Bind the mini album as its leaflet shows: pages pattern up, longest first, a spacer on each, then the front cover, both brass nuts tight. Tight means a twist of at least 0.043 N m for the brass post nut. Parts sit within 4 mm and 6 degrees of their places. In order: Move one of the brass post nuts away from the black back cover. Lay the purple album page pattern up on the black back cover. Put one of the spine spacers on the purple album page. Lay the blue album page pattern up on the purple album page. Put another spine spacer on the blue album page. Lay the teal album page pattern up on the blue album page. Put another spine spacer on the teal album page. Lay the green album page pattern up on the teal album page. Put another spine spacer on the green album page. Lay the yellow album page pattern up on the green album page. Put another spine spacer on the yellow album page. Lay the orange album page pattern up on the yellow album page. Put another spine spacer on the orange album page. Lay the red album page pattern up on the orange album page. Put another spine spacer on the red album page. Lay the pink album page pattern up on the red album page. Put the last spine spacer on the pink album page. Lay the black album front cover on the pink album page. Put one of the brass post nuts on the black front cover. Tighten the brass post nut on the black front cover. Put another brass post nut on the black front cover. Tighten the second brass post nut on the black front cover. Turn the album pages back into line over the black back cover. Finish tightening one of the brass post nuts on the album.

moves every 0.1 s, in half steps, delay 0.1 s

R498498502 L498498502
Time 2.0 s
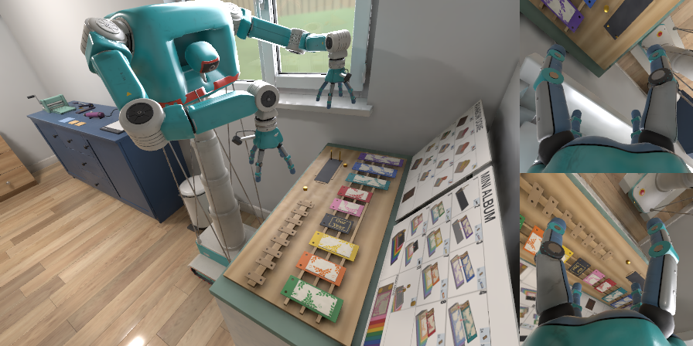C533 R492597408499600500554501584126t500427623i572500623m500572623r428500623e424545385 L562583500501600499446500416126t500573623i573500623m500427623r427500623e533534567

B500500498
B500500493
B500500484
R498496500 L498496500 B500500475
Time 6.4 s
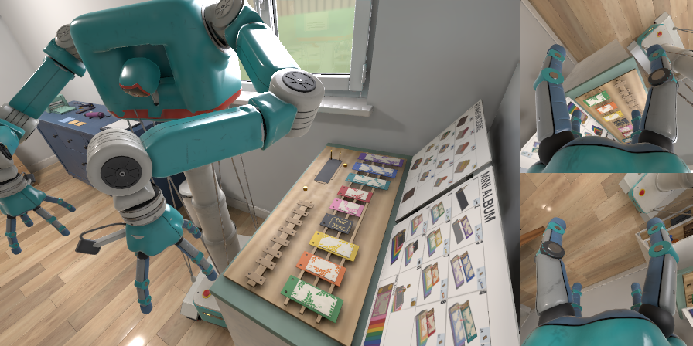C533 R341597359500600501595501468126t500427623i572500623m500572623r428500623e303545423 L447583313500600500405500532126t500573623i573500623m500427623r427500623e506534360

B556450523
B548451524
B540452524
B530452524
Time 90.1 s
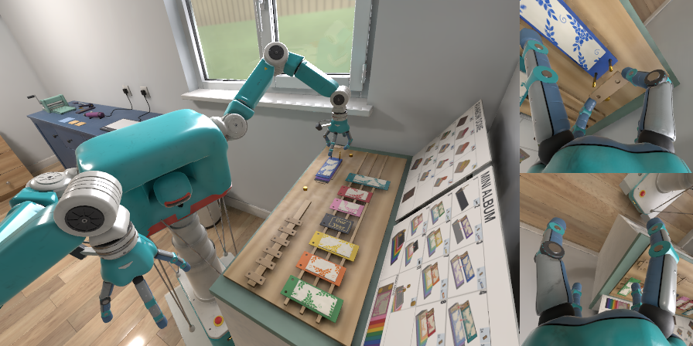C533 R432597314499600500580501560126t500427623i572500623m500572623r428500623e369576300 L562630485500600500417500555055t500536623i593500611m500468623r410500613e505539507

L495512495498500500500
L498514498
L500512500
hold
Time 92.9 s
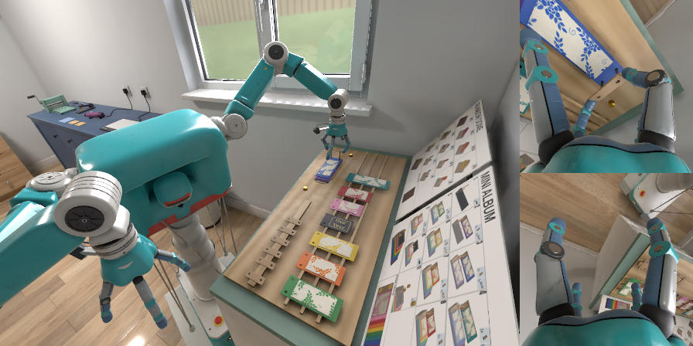C533 R432597314499600500580501560126t500427623i572500623m500572623r428500623e369576300 L560632482500600501417500555055t500536623i593500611m500468623r410500613e505539507

hold
L500498502
hold
hold
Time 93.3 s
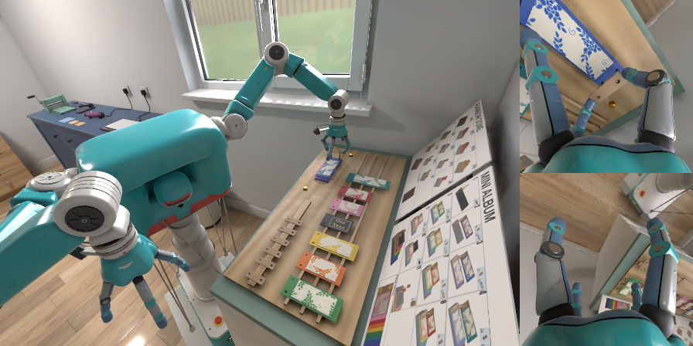C533 R432597314499600500580501560126t500427623i572500623m500572623r428500623e369576300 L560633482500600501417500555055t500536623i593500611m500468623r410500613e505539507

hold
hold
hold
hold
hold
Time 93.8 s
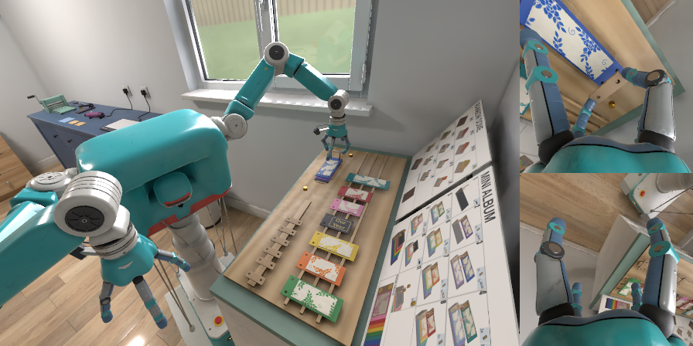C533 R432597314499600500580501560126t500427623i572500623m500572623r428500623e369576300 L560633482500600501417500555055t500536623i593500611m500468623r410500613e505539507

L500494502
L501490504500498498500
L503492507
L503496509498498500500
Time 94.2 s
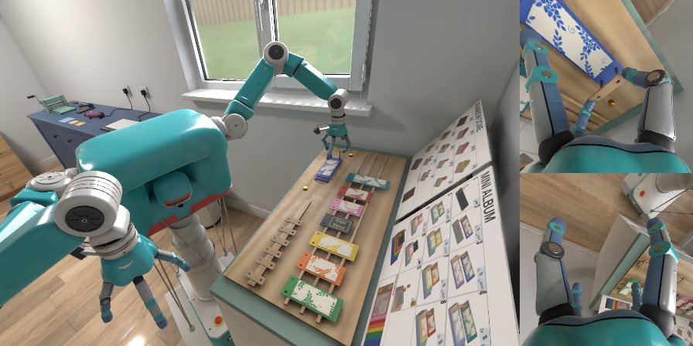C533 R432597314499600500580501560126t500427623i572500623m500572623r428500623e369576300 L560632482501600501416500554055t500536623i593500611m500468623r410500613e505539507

L503498507
hold
hold
hold
hold
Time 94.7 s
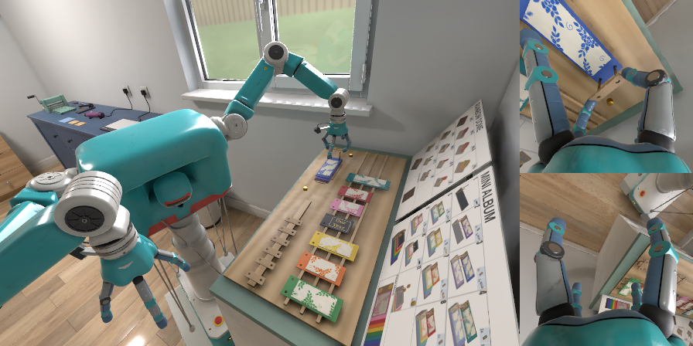C533 R432597314499600500580501560126t500427623i572500623m500572623r428500623e369576300 L561632483501600500416501554055t500536623i593500611m500468623r410500613e504539507

L498502502
L498504500
L498506500
L498506502
L500506502
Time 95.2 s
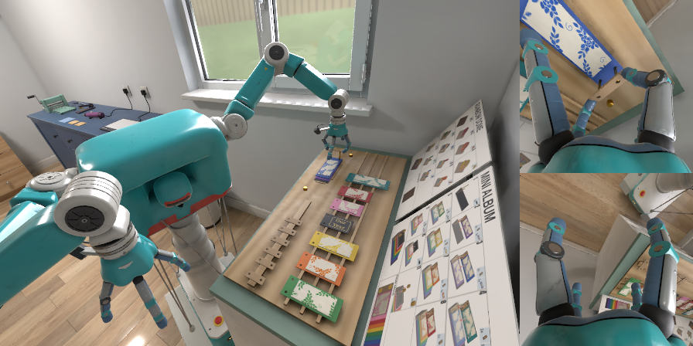C533 R432597314499600500580501560126t500427623i572500623m500572623r428500623e369576300 L561633483500600500416501554055t500536623i593500611m500468623r410500613e505539507

L500506502
hold
hold
hold
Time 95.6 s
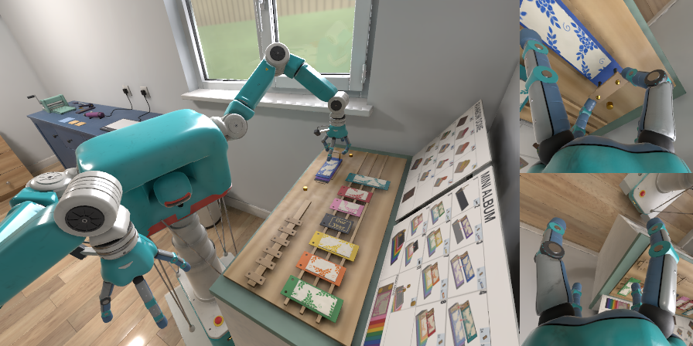C533 R432597314499600500580501560126t500427623i572500623m500572623r428500623e369576300 L561634483500600500416500554055t500536623i593500611m500468623r410500613e505540507

L500498500
hold
hold
L500506502
